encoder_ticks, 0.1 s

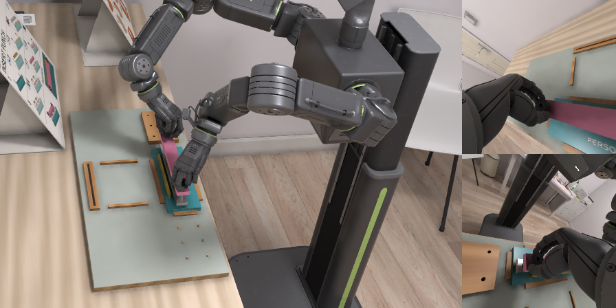R joints 103 28 -123 84 143 -74 -111, 463 -105 101, 1 -1 -100, -83 56 -1, 20, tips 13 23 104, 20 55 105, 5 56 105, -9 33 54, -18 33 49. L joints 119 13 -135 117 76 -74 146, 465 103 101, 0 0 -100, -72 -70 0, 19, tips 12 -22 104, 20 -54 104, 5 -53 104, -9 -34 53, -17 -33 48. Torso joints 688. Base. Camera 827 1305 1208, -29 -73 -62, -96 26 14
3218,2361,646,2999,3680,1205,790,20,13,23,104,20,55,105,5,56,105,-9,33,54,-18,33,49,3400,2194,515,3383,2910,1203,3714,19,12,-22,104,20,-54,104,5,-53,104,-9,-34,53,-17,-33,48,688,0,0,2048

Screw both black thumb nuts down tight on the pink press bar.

3218,2477,673,3121,3633,1412,1089,4,17,55,90,18,39,99,4,40,98,-9,33,52,-18,33,48,3430,2255,472,3460,2732,1320,3562,4,16,-53,91,18,-41,100,4,-41,99,-9,-34,51,-17,-34,47,688,0,0,2048
